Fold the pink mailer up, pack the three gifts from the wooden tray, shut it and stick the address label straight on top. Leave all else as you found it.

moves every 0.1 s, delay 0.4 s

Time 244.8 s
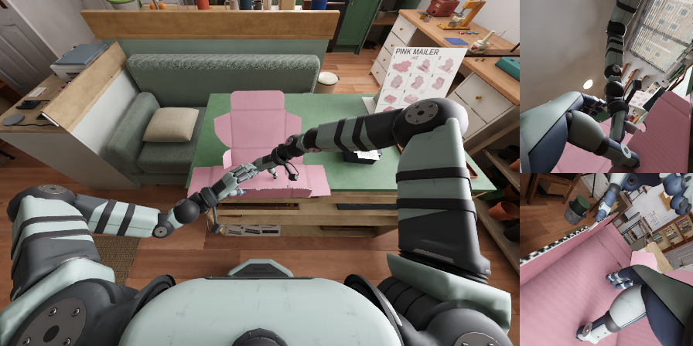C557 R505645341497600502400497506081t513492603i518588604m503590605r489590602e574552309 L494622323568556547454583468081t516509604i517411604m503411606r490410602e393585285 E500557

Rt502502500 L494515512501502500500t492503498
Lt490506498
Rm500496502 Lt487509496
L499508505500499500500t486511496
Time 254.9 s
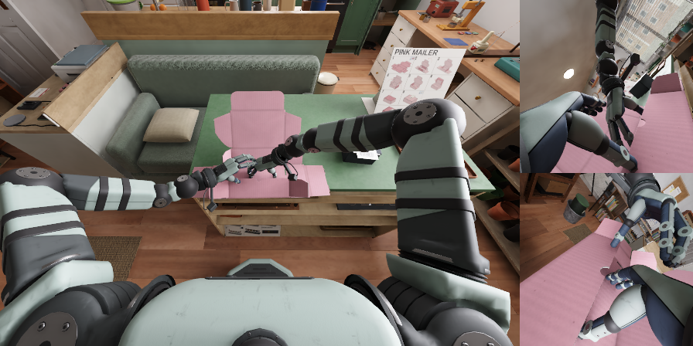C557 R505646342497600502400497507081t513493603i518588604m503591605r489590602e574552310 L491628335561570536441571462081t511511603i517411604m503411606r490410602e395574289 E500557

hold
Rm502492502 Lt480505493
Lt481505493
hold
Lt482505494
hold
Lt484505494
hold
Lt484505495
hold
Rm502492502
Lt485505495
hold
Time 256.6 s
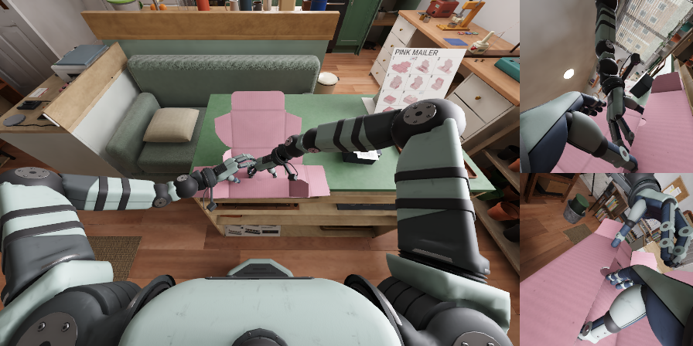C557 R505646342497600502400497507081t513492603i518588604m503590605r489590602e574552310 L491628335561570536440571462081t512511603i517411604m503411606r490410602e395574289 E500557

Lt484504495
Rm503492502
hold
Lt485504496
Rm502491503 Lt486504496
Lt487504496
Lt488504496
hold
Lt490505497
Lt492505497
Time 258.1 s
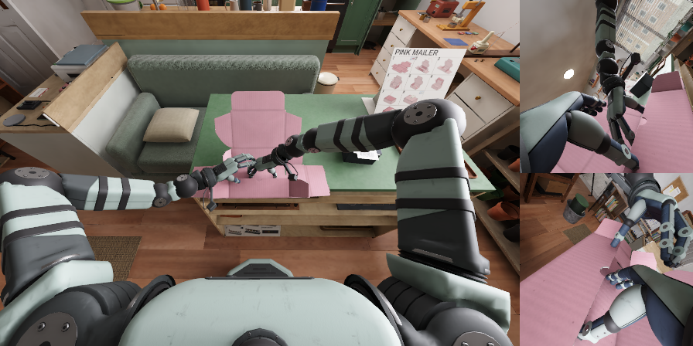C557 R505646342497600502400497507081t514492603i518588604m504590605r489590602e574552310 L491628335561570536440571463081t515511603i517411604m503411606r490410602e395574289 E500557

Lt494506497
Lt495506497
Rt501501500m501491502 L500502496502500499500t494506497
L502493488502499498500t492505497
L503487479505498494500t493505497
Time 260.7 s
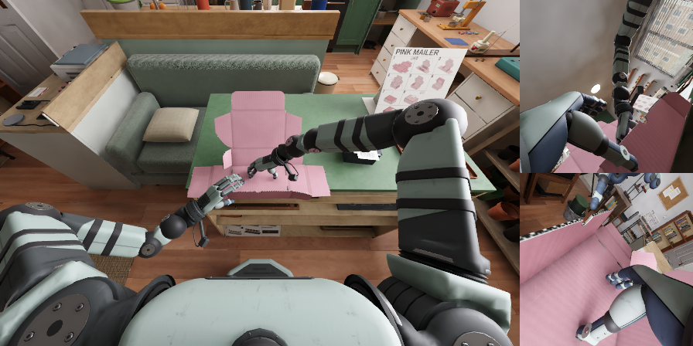C557 R506646341497600502400497507081t513492602i518588604m503590605r489590602e574552309 L485624313572546552462589473081t513511603i517411604m503411606r490410602e388587275 E500557

Rm500492503
L495502500497499498500t500497501i500502501m500502500r500503500
Rt498502501 L479507501488497492500t500494501i500506501m500506499r500506500
L464512502479495487500t500491501i500509501m500509499r500509500
L456515503474494484500t500490501i500510501m500510500r500510500e484496468
Rt498502500 L458515503474493483500t500489500i500510500m500511500r500511500
L466516503474493483500t500489500i500510500m500511500r500511500
L476517502474493484500t500489500i500510500m500512500r500512500
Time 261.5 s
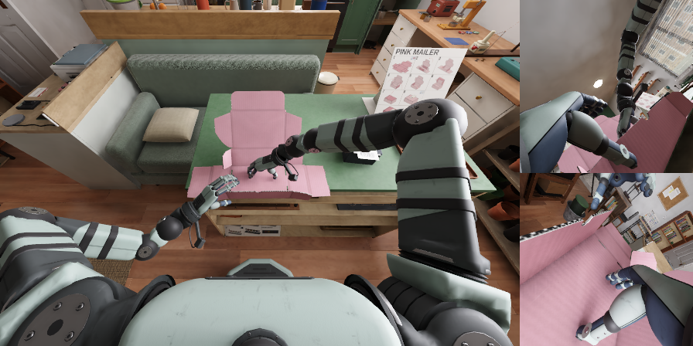C557 R505646341497600502400497507081t513492603i518588604m503590605r489590602e574552309 L479625313574547548470588462079t513507604i517415605m503414605r490414602e386587273 E500557

Rt499502500 L486519503474493484500t500489500i500510500m500511500r500512500
Rm501493502 L492519503474493484500t500489500i500510500m500511500r500511500
L495519505475494484500t500491500i500505500m500505500r500505500
L496516510478495486500t500497500i500505500m500504500r500504500
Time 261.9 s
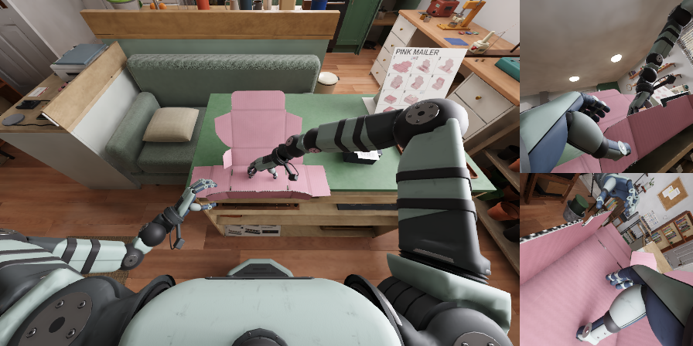C557 R506645341497600502400497507081t513492603i518588604m503589605r489590602e575552309 L463631314581544539495571430054t513494605i517428606m503428605r490428602e381585262 E500557

L499508521487497492500i500502500m501500500
L502500531t500493498i500507498m500503499
L508496534499499500500t500498500i500502500m500501500
L513495532t500493499i500505499m500502500r500503500
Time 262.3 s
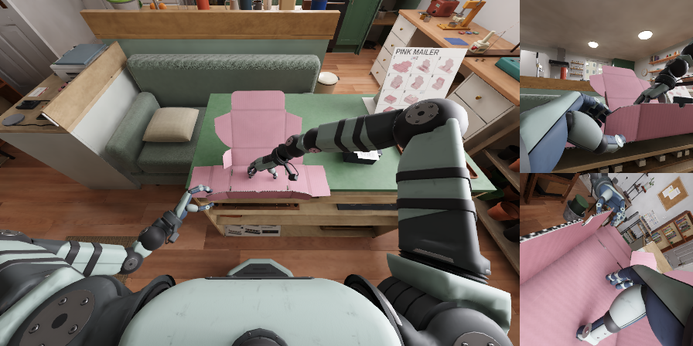C557 R506645341497600502400497507081t513492602i518588604m503590605r489590602e575552309 L460639315588537531515541410032t513483605i517437606m503438605r490439602e382587262 E500557

L521496527r500505500
L527497522500501501500t501500500i500498500m500500501r500499500
L532499515498505502500
L534500507496509503500e511498518
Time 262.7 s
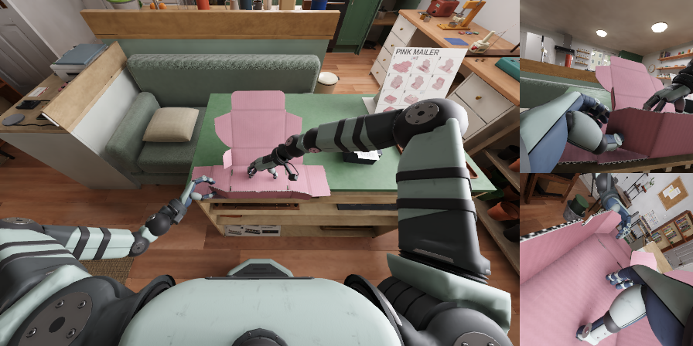C557 R506645341497600502400497507081t513492602i518588604m503590605r489590602e575552309 L461639327589535530519532407027t512481604i517442605m503440605r490440602e384587268 E500557

L535501498494512503500t500502500
L530501494494512503500m500500499
L518501495496508502500
hold
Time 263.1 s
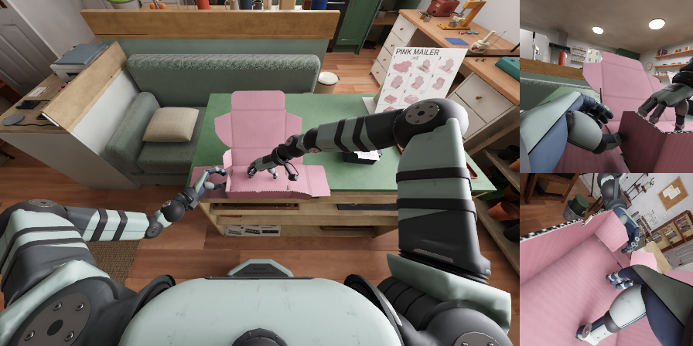C557 R506645341497600502400497507081t513492602i518588604m503590605r489590602e575552309 L473638335589537525514531406026t513480604i517441605m503441606r490441602e389588277 E500557

Lt500501501
Rm501493503 L500500500
hold
hold
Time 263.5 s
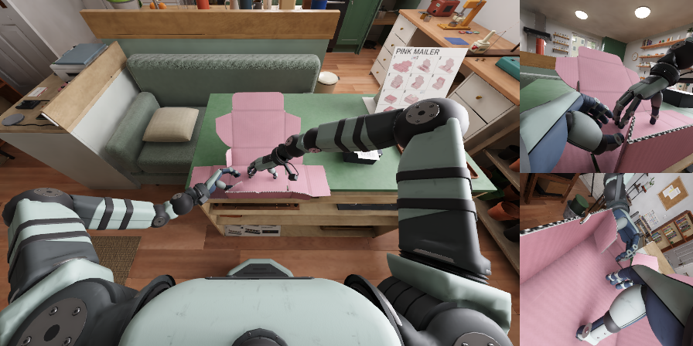C557 R505645341497600502400497507081t513492602i518588604m503590605r489590602e574552308 L482639332591541511500525403027t512481604i517440605m503441605r490440602e392585283 E500557

Rm500493503 Lt501501500
hold
hold
hold
hold
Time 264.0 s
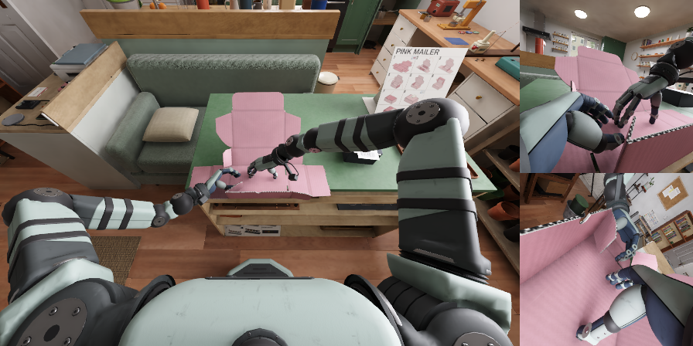C557 R506645341497600502400497507081t513492603i518588604m504590605r489590602e575552309 L482639332591541511500525403028t512481605i517440605m503441605r490440602e392585283 E500557

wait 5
Rt499502500 Lt500500499
Rt499511504i500498501m500495501r500498500 L496498502501498500500t500503499i500498500m500497500r500498500
Rt500513503i500494501m500493500r500494500 L482491506504492498500t500507499i500494500m500494500r500494500
Rt500516502i500491501m500490500r500491500 L473480508505488497500t500512500i500491500m500491500r500491500
Rt500514500i500489500m500487500r500490500 L477464505504490497500t500516500i500489500m500489500r500489500
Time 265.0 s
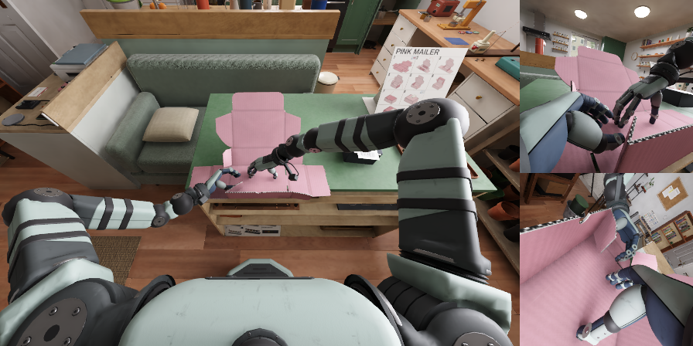C557 R506645341497600502400497507081t513492602i518588604m503590605r489590602e575552309 L482639332591541511500525403028t513481605i517440605m503441605r490440602e392585283 E500557

R508508496i500488500m500485501r500489500 L489455503504496500500t500514500i500489500m500488500r500489500
R523491495t500515501i500486501m500485502r500489500 L499460502505503505500t500511500i500488500m500488500r500488500
R536477496497501499500t500513500i500486500m501486501r500489500 L506472502506510511500t500509500i500489500m500489500r500489500
R541471501495508504500t500511500i500488500m500489500r500489500e538487481 L510485502507516516500t500508500i500491500m500489500r500488500
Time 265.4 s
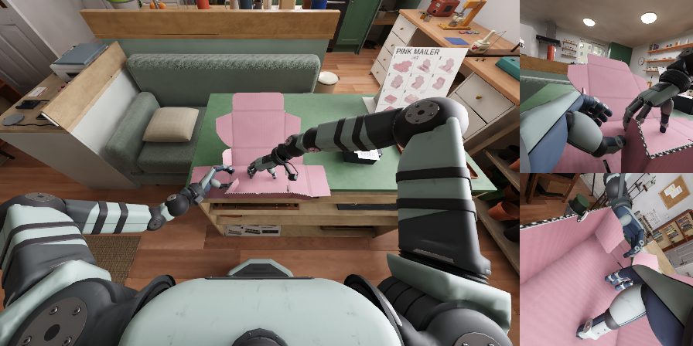C557 R506645341498600502400498507081t513493604i518584605m503590604r490584602e574551309 L476635335590539521510529405038t513486604i517435605m503435605r490435602e389584278 E500557

R542478505492515507500t500509500i500489500m500489500r500489500e542501482 L512494501508519519500t500509499i500491499m500489500
R543488510488521510500i500495500m500489500r500495500 L513499503508520520500i500493499r500493500
R543494514487524511500t500504500i500495500m500493500r500495500 L513500504508521520500r500496500
R544498515486526512500t500503500i500498500m500495500 L513500504508521520500
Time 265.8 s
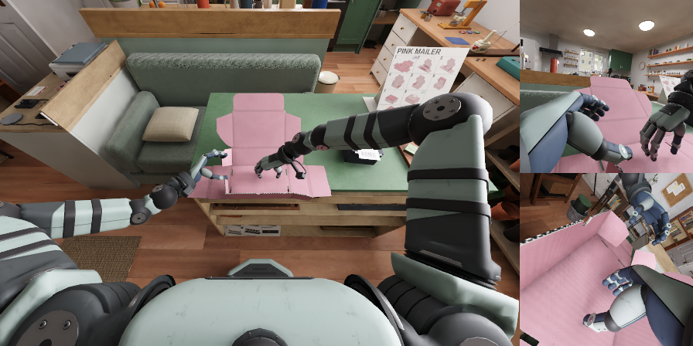C557 R514641339500600499400500507052t513508604i517571606m503575605r490571602e580546304 L474619335588543521505536407068t512502604i517421605m503421605r490421602e384575270 E500557

R543498514486526512500t501506499i500495499m500499499r500498500 L513499503509520520500e516478520
R543497513486526512500t500499500i500499500m500499500 L514499502509520520500
R539497513487525511500t500499500 L514499501508520520500
R529500515487525511500t500509498i500495499m500497500 L514499502508520520500
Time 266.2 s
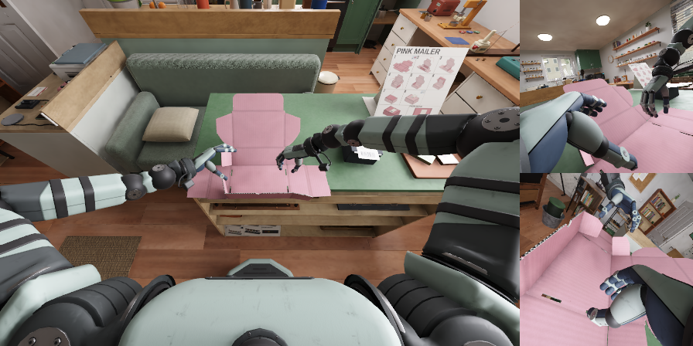C557 R530635343485598486407491535033t513517604i517561605m503563605r490562602e597549297 L478619336576564504468543415081t512510603i517411604m503411605r490411602e386566275 E500557

R519504517486526511500t500501500i500501500m500499500 L514500502509520520500
R510506518486526512500t500499500 L513500502509520520500
R506506517487526512500t500496501m500500501 L513500501508520520500
R505507517487526511500 L514500501508520520500
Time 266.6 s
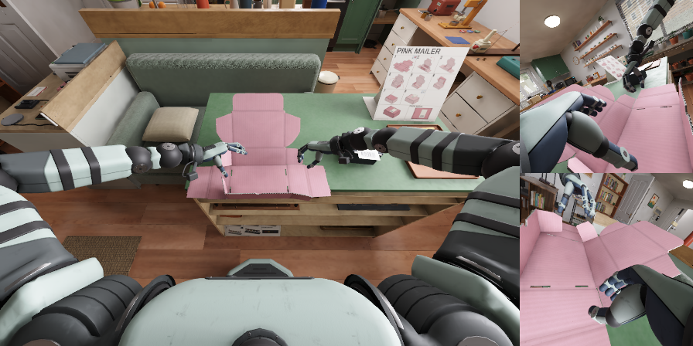C557 R547633349462590477428487568029t513519604i517559605m503561605r490560602e609557288 L483619337554584494434538435081t512511603i517411604m503410605r490410602e394556283 E500557

R504506516487526511500m500499500 L515504501508519519500
R504506516487526512500 L516517501507517516500
R497506514488523511500 L516531502505512512500
R476504510491516507500 L515543503503506506500
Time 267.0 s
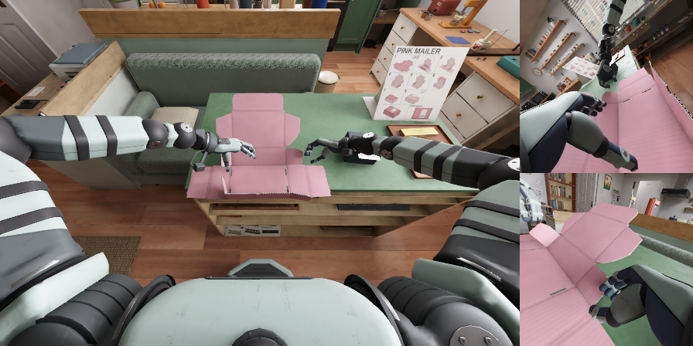C557 R552635357439576478460494592027t513520604i517559605m503560605r490560602e613565286 L488620338526596493410521462081t512511603i517411604m503410605r490410602e407544291 E500557

R461502504496508503500 L512546503e519531521
R471500500499503501500 L506539501e511529516
R489499498 L502529500e507523511
L501522499501500500500e505517507
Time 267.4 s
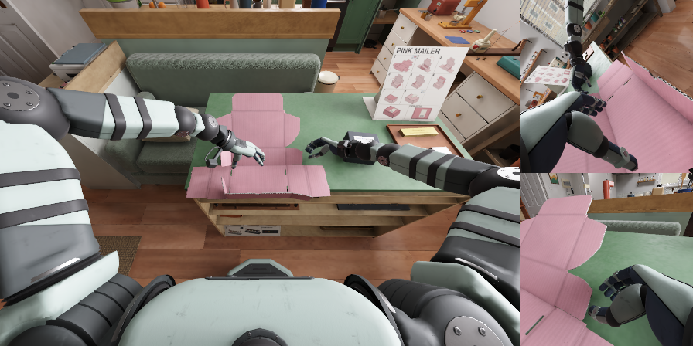C557 R553637364422562491495509599027t513520604i517559605m503559605r490560602e613570286 L493627340501600499401501486081t512511603i517411604m503410605r490410602e424539299 E500557

L501518498e504516506
hold
L497512498
Lm500498502
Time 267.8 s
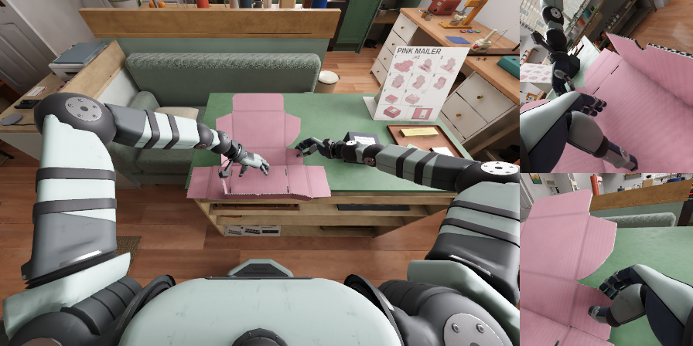C557 R543638365419559494502513599027t513520604i517559605m503559605r490560602e611571289 L497643340500600500401500488081t512511603i517411604m503410605r490410602e431549305 E500557

hold
hold
Lt501498501m499497503
R500501501
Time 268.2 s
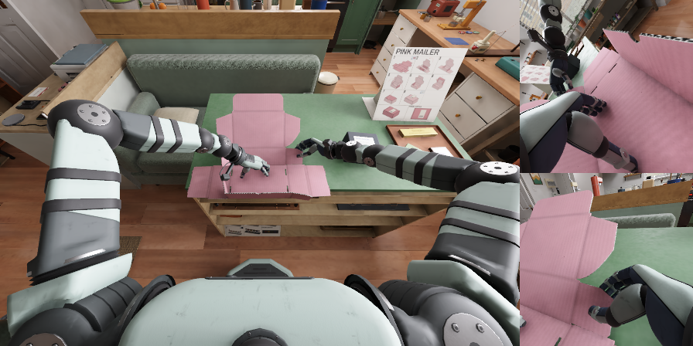C557 R543638366419559494502513599027t513520604i517560605m503559605r490560602e610571291 L498646342502600502401503488081t512512603i517411604m503412604r490410602e430552307 E500557

R500501502 Lm499496502
Lt500498501
L498512497m499495501
hold
hold
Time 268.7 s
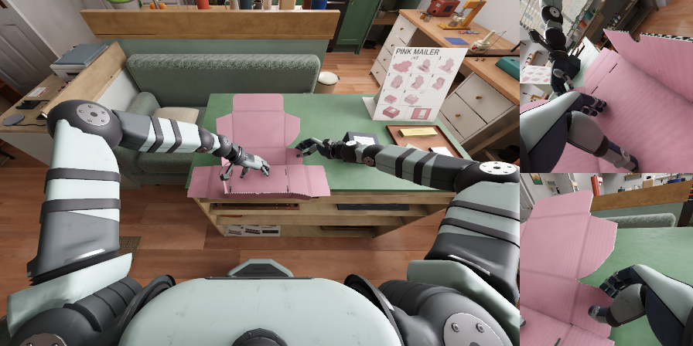C557 R543638366419559494502513599027t513520604i517560605m503559605r490560602e610571291 L498645342503600502401503488081t513511603i517411604m504412605r490410602e430552307 E500557

R501500491e507502493
R501500477 Lm498494501
R501498469499500502500
R499495468497498505500
R496493470496495509500i500498500 Lm498494500
